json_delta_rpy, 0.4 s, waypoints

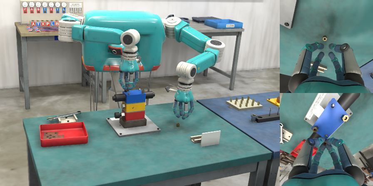R 516 -43 199, 0 0 -100, 99 12 0, 7, tips 0 -15 125, 9 0 123, 0 6 121, -10 0 123. L 517 214 61, -2 2 -100, -100 3 2, 22, tips 0 18 123, 18 0 123, 0 -18 123, -18 0 123. Base. Camera 1977 -307 707, -92 20 -34, 19 98 5

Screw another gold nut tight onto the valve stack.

{"right": {"position": {"x": -4.6, "y": 6.6, "z": -6.6}, "rotation": {"roll": 0.0, "pitch": 0.4, "yaw": 41.3}, "grip": 0.00, "thumb": {"thumb_x": 0.0, "thumb_y": 19.1, "thumb_z": -10.9}, "index": {"index_x": -16.1, "index_y": -4.0, "index_z": -10.0}, "middle": {"middle_x": 0.0, "middle_y": -12.0, "middle_z": -7.0}, "ring": {"ring_x": 16.0, "ring_y": -4.0, "ring_z": -10.0}}, "left": {"position": {"x": -0.1, "y": -0.4, "z": 0.2}, "rotation": {"roll": 0.0, "pitch": -0.3, "yaw": 0.0}, "grip": 0.18, "thumb": {"thumb_x": 0.0, "thumb_y": 0.0, "thumb_z": -0.4}, "index": {"index_x": 0.7, "index_y": 0.0, "index_z": 0.1}, "middle": {"middle_x": 0.0, "middle_y": -0.8, "middle_z": -0.1}, "ring": {"ring_x": 0.0, "ring_y": 0.0, "ring_z": -0.3}}, "base": {"forward": 0.3, "left": -0.1, "turn_left": 0.1}}
